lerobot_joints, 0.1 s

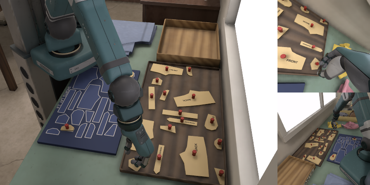R joints 17 33 97 34 -22, 575 -158 62, -37 -12 -92, 93 2 -38, 16, tips 15 31 125, 24 62 126, 6 62 126. Torso joints 556. Base. Camera 904 -491 738, -50 55 -67, 74 67 0
{"j1.pos": 17.3, "j2.pos": 33.5, "j3.pos": 97.3, "j4.pos": 33.5, "j5.pos": -21.6, "grip.pos": 17, "thumb_x.pos": 15.3, "thumb_y.pos": 31.1, "thumb_z.pos": 124.8, "index_x.pos": 23.8, "index_y.pos": 61.9, "index_z.pos": 125.6, "middle_x.pos": 6.4, "middle_y.pos": 62.4, "middle_z.pos": 125.8, "t1.pos": 555.7, "forward.pos": 0.0, "left.pos": 0.0, "turn_left.pos": 0.0}

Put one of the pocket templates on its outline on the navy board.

{"j1.pos": 16.9, "j2.pos": 34.5, "j3.pos": 95.9, "j4.pos": 33.7, "j5.pos": -20.2, "grip.pos": 17, "thumb_x.pos": 15.5, "thumb_y.pos": 31.1, "thumb_z.pos": 124.8, "index_x.pos": 23.8, "index_y.pos": 61.9, "index_z.pos": 125.6, "middle_x.pos": 6.4, "middle_y.pos": 62.4, "middle_z.pos": 125.8, "t1.pos": 555.8, "forward.pos": 0.0, "left.pos": 0.0, "turn_left.pos": 0.0}
